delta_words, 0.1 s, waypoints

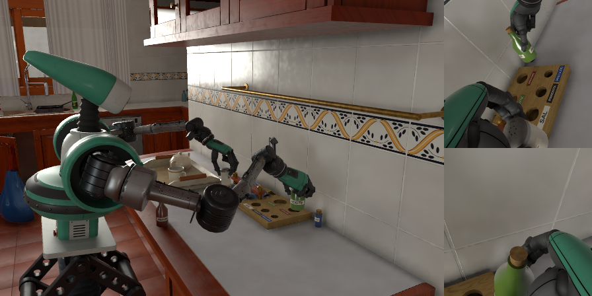R 269 465 1249, 16 85 50, 96 -2 -27, 45, tips 15 17 124, 24 77 125, 6 77 125, -10 43 56, -22 42 51. L 11 432 1392, 13 99 -5, -95 14 29, 30, tips 15 -24 124, 24 -68 125, 6 -69 125, -10 -43 56, -22 -42 51. Base. Camera 591, 0 23 97, 100 1 0

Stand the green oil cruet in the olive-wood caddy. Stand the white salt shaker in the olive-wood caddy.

R left 29 down 4 away 104 ccw 1 close 15t502521495i499489498m500490497r500500500l500500500 L right 20 down 2 away 66 ccw 6 tipright 1 close 14t503475493i498514496m500512496r500501500l501501501 B500499500
